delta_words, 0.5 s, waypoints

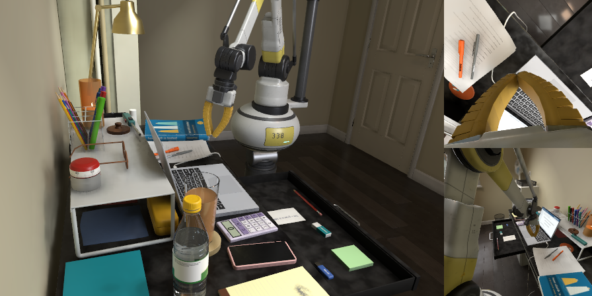R -12 399 1117, -16 99 -4, 95 14 -28, 0. Camera 590, 2 37 93, 100 -5 0

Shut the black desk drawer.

R right 190 down 60 near 32 tipnear 9 cw 24 tipleft 3
